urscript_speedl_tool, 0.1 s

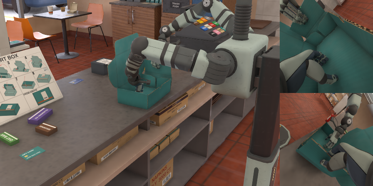R 99 585 1744, 4 100 6, -59 7 -80, 0, tips 13 33 103, 14 43 105, 4 45 105, -11 47 103. L -14 700 1598, -1 100 1, -23 0 -97, 51, tips 13 -7 104, 17 -70 105, 3 -71 105, -10 -71 102. Base. Camera 1654, -1 39 92, 100 2 0

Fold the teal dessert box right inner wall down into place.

speedl(in_tool([-0.012, -0.111, 0.032, -0.69, 0.01, 0.00]), a=5) # right
rq_move(255) # right
set_thumb([0.000, 0.000, 0.000]) # right
set_index([0.000, 0.000, 0.000]) # right
set_middle([0.000, 0.000, 0.000]) # right
set_ring([0.000, 0.000, 0.000]) # right
speedl(in_tool([0.000, 0.000, 0.000, 0.00, 0.00, 0.00]), a=5) # left
rq_move(100) # left
set_thumb([0.000, 0.000, 0.000]) # left
set_index([0.000, 0.000, 0.000]) # left
set_middle([0.000, 0.000, 0.000]) # left
set_ring([0.000, 0.000, 0.000]) # left
set_base([0.000, 0.000, 0.00])
